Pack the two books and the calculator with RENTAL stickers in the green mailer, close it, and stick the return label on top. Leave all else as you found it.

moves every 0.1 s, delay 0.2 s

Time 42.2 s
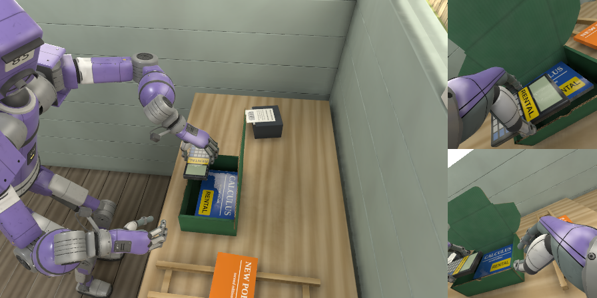C548 R451704367537550578590500457024t515527625i521566625m504567625r488567622e360732360 L477712431503600500401503513072t515497624i521410626m504409625r488410621e427674506

R527494491 L507502489
R540492487 L510503486
R545491486 L510503486
R547490486500500500500 L510503484
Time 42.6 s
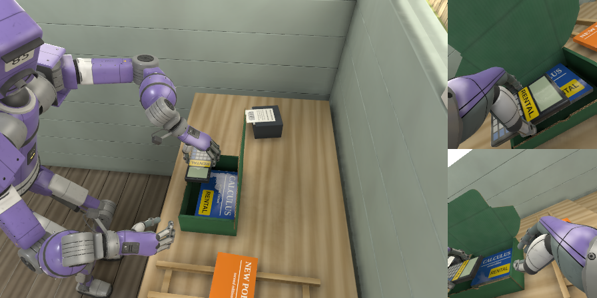C548 R461702364537550578590500457024t515527625i521566625m504567625r488567622e369729357 L480713428502600500401502513072t515497624i521410626m504409625r488410621e429674502

R548489487 L511503483
R549489488 L513504481500501500500
R550489488e539471498 L513504482
R548488489 L510503485
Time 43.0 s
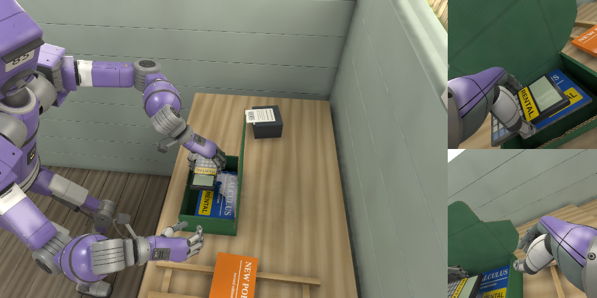C548 R481698359536550579591500458024t515527625i521567625m504567625r488567622e385719353 L485715421502600501401502513072t515497624i521410626m504409625r488410621e431675494

R545488492500500500500 L508502489
R537491494 L507502491
R527493496 L506502492500500500500
R515497498 L503501494
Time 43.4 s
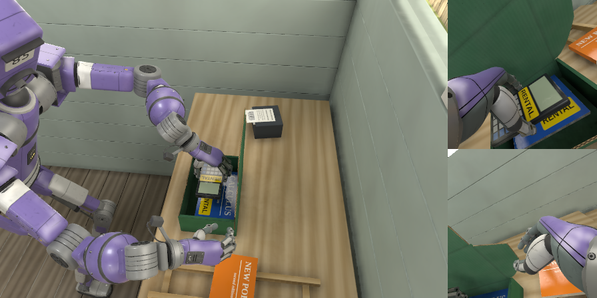C548 R501693355535550579591501459024t515527625i521567625m504567625r488567622e399705352 L489716415502600501401502514072t515497624i521410626m504409625r488410621e432675488

hold
hold
L500499500
L500501500
